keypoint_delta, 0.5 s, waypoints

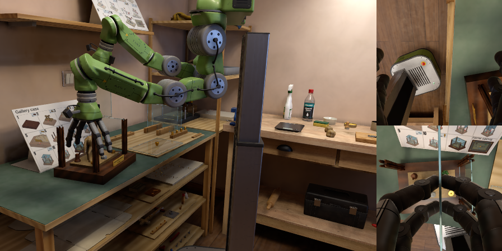R -406 135 1369, -34 93 12, 30 -1 95, 0, tips 18 -5 146, 18 8 146, -18 8 146, -18 -5 146. L -316 311 968, 0 100 0, -87 0 49, 126, tips 18 74 147, 18 -74 147, -18 -74 147, -18 74 147. Base. Camera 1356, 1 23 97, 100 -4 0

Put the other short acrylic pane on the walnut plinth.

R465514344498499495497500495t500521488i500470481m500469481r500531480 L500500500 B500500500
